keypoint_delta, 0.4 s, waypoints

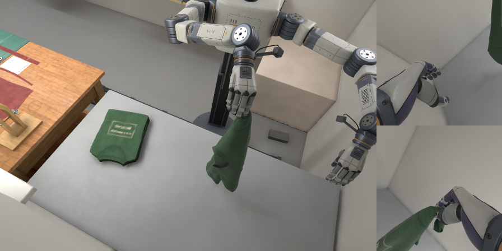R 191 579 427, -4 91 -41, -8 -42 -91, 1, tips 14 36 125, 21 52 126, 3 52 126, -13 48 122, -28 49 109. L 590 833 340, -10 99 -14, 57 17 81, 64, tips 15 -7 124, 21 -86 125, 4 -87 126, -12 -87 122, -28 -89 109. Base. Camera 1299, 3 84 54, 100 -4 0

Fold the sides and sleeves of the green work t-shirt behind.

R471528511500499501500504508t507544476i497475487m502486493r500499500l500500500 L499500500498498497503500504t500501500i500500500m500499500r500500500l500500500 B500500500
